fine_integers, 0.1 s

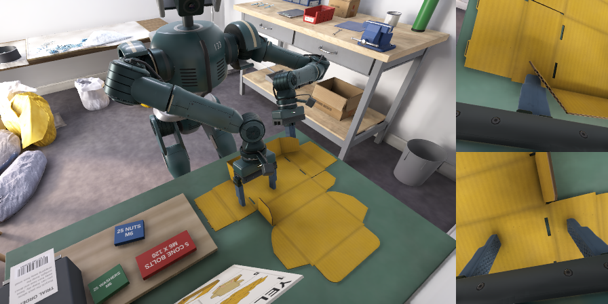R 551 -72 17, 24 0 -97, 0 -100 0, 100. L 452 150 31, 50 -14 -86, 2 -99 17, 0. Base. Camera 890 -380 580, -63 39 -67, 54 84 -1
55115,-7219,1673,-31177,-58,-3761,10032,45152,15034,3069,28791,880,7642,0,0,0,0

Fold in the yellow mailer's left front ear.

55072,-7158,815,-31172,-161,-3641,10034,47295,13390,4180,28886,908,7244,0,-6,-1,-1
